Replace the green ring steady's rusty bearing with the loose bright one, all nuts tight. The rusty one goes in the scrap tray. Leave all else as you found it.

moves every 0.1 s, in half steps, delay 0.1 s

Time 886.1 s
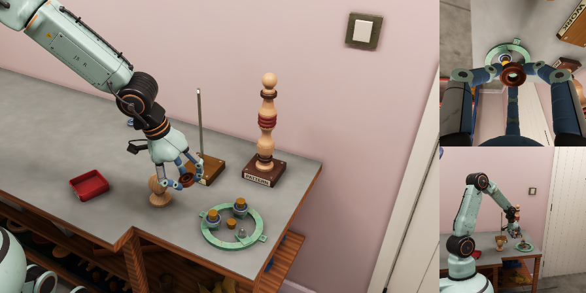C535 R475658438533594506561473574034t500475645i522513646m478513646e387543434

R404494545495472504500
R404498545497472505500
R404502545497472505500
R404506545497474505500
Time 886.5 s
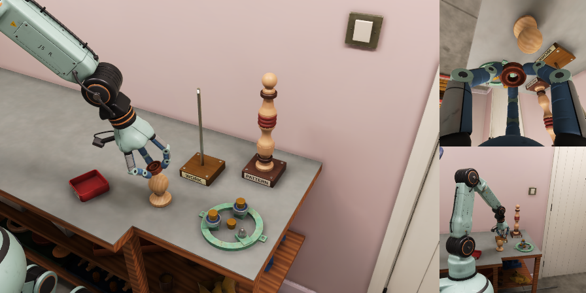C535 R452656450530595510543477587034t500475645i522513646m478513646e369537434

R404510545497474505500
R407514545497474508500
R407518545495476515500
R408524547491480521500
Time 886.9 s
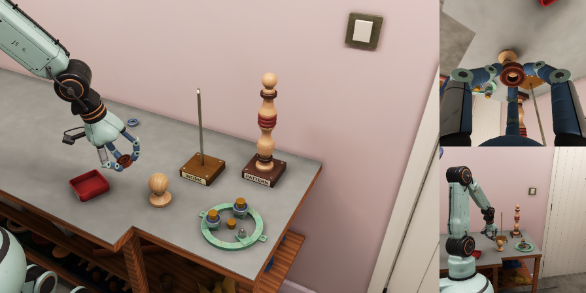C535 R434658458525596512528481594034t500475645i522513646m478513646e361535432

R414528544488482523500
R420534542487484524500
R430538536487490522500
R444540527490494516500
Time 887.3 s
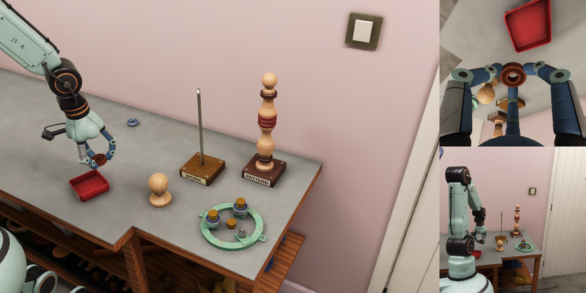C535 R414664468509599506517492598034t500475645i522513646m478513646e361535434

R457542521493496511500
R470540515495498507500
R484534509
R493526504
